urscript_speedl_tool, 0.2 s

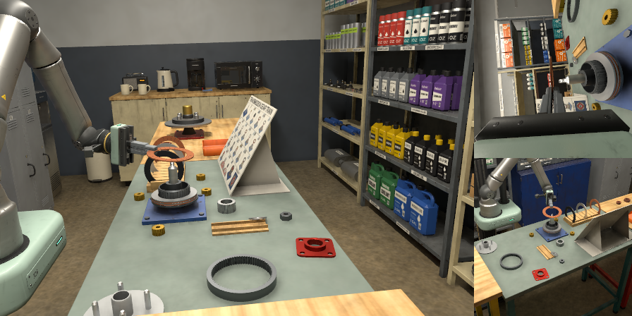R -246 252 1032, 94 12 -31, -11 99 4, 2. Base. Camera 1247, -1 26 96, 100 3 0

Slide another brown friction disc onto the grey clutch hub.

speedl(in_tool([-0.006, 0.130, 0.019, 0.00, 0.00, 0.00]), a=5)
rq_move(255)
set_base([0.000, 0.000, 0.00])
